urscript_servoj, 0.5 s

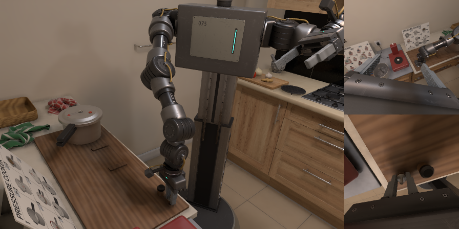R joints 71 -14 -128 38 -55 12 11, 563 -9 886, 1 0 -100, -63 -78 -1, 23. L joints 81 68 -42 125 -67 7 -93, 520 281 1422, 59 -62 -51, -80 -52 -30, 110. Torso joints 942. Base. Camera 1240 214 1584, -84 -30 -45, -35 93 5
servoj([1.2429, -0.2511, -2.2279, 0.6555, -0.9535, 0.2140, 0.1954]) # right
rq_move(201) # right
servoj([1.4161, 1.1882, -0.7265, 2.1822, -1.1614, 0.1234, -1.6203]) # left
rq_move(0) # left
set_torso([0.942])
set_base([0.000, 0.000, 0.0000])

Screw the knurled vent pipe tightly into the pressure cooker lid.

servoj([1.3416, -0.1852, -2.1390, 0.8497, -1.0186, 0.1495, 0.2558]) # right
rq_move(255) # right
servoj([1.4156, 1.1888, -0.7264, 2.1817, -1.1608, 0.1240, -1.6212]) # left
